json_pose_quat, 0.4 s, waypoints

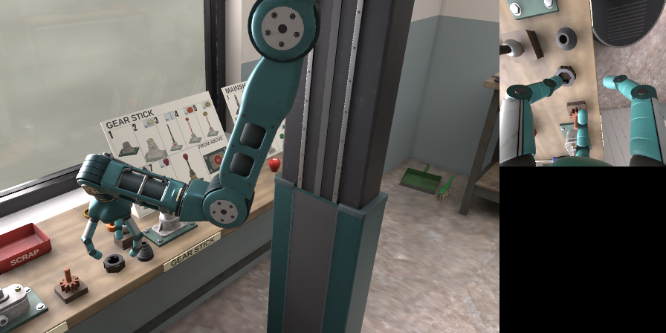R 222 -351 92, 0 0 -100, 65 76 0, 73, tips 0 -45 153, 39 22 153, -39 22 153. Base. Camera 644 419 739, -67 -58 -46, -66 75 2
{"arm": {"position": [0.222, -0.351, 0.092], "rotation": [0.001, -0.349, -0.937, -0.001], "gripper": 0.073, "thumb": [0.000, -0.045, 0.153], "index": [0.039, 0.022, 0.153], "middle": [-0.039, 0.022, 0.153]}, "base": [0.000, 0.000, 0.000]}

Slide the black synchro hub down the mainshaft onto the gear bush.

{"arm": {"position": [0.211, -0.391, 0.060], "rotation": [0.004, -0.364, -0.932, 0.001], "thumb": [0.000, -0.044, 0.153]}}
